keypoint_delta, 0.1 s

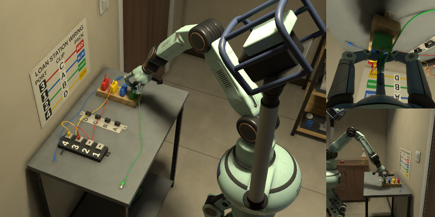R -77 1337 1480, -47 87 15, -54 -14 -83, 6, tips 0 -13 133, 9 9 133, -7 4 130. Base. Camera 1435, 4 70 71, 100 -5 0

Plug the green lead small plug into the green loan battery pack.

R500502500497499495503501505t500505497i495493495m501499499 B500500500
